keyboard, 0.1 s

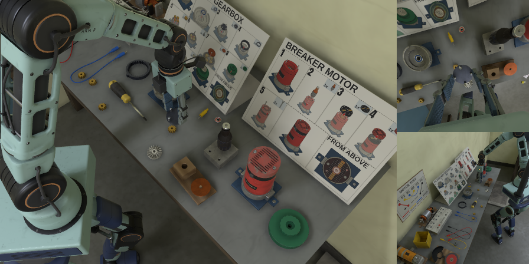R -69 864 642, 0 100 -1, 64 -1 -77, 54. Base. Camera 1005, 0 84 55, 100 0 0

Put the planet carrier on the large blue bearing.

> a5 r1 w24 q1 x9
